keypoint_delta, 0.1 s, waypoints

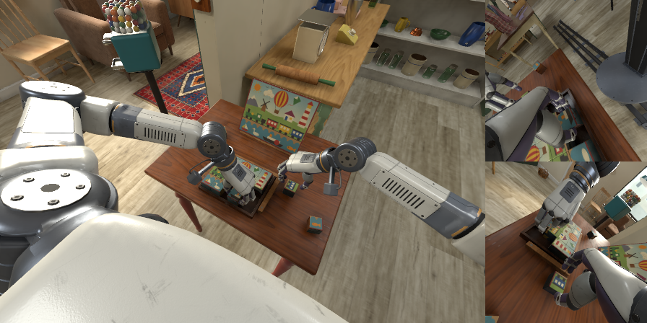R 161 567 332, 0 100 1, -87 0 49, 47, tips 15 15 125, 24 78 125, 6 78 125, -10 40 66, -21 40 59. L -22 588 295, -15 99 8, -85 -17 49, 34, tips 15 -22 124, 23 -71 126, 6 -71 125, -10 -42 56, -22 -42 50. Camera 629, 0 81 59, 100 0 0

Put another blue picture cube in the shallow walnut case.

R501526500488500506508500494t500506499i500494500m500494500r500500500l500500500 L500502500493499506508502495t500505500i500495500m500495500r500500500l501500500
